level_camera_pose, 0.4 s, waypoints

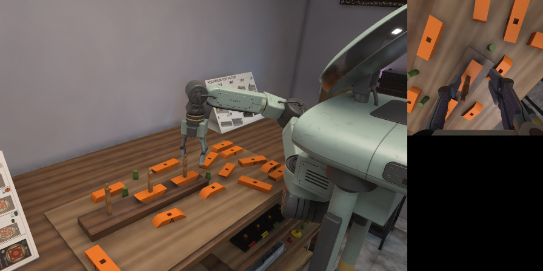R -9 522 963, 0 100 0, 97 0 -24, 57. Base. Camera 654, 2 41 91, 100 -6 0
R498631491500600500597500476057 B500500500

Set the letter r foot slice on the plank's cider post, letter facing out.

R509632499500600500578500562057
